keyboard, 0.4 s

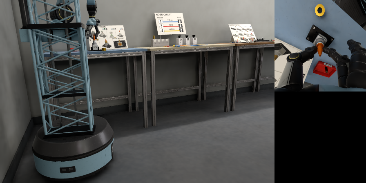R -427 -74 2052, 0 100 0, -66 0 -75, 13, tips 0 -20 175, 30 94 176, 0 16 178, -30 95 176. Base. Camera 922, -1 24 97, 100 4 0

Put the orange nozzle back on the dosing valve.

> f2 x13 thumb 0 -2 0 middle 0 3 2
